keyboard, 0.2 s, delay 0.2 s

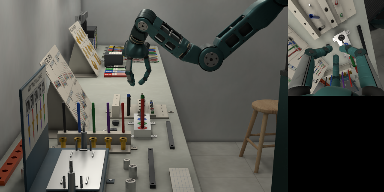R -29 400 1757, 0 100 0, 53 0 -85, 23, tips 0 -20 153, 17 10 152, -17 10 153. Base. Camera 564, 0 25 97, 100 -1 0

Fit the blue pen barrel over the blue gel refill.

> a9 f23 w38
